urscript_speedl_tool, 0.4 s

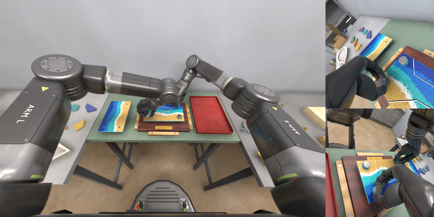R 91 451 440, -1 100 -1, -75 -1 -66, 17, tips 15 31 124, 24 61 125, 6 63 125, -10 42 56, -22 42 51. L -79 451 358, 0 100 0, 96 1 -27, 17, tips 15 -29 124, 24 -60 125, 6 -61 126, -10 -42 56, -22 -42 51. Base. Head 0 46. Camera 525, 0 75 66, 100 0 0

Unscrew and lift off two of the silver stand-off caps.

speedl(in_tool([0.000, 0.000, 0.000, 0.00, 0.00, 0.00]), a=5) # right
rq_move(250) # right
set_thumb([0.000, 0.000, 0.000]) # right
set_index([0.000, 0.000, 0.000]) # right
set_middle([0.000, 0.000, 0.000]) # right
set_ring([0.000, 0.000, 0.000]) # right
set_little([0.000, 0.000, 0.000]) # right
speedl(in_tool([0.000, 0.000, 0.000, 0.00, 0.00, 0.00]), a=5) # left
rq_move(250) # left
set_thumb([0.000, 0.000, 0.000]) # left
set_index([0.000, 0.000, 0.000]) # left
set_middle([0.000, 0.000, 0.000]) # left
set_ring([0.000, -0.003, -0.002]) # left
set_little([0.000, 0.000, 0.000]) # left
set_base([0.000, 0.000, 0.000])
set_head([0.00, 0.00])
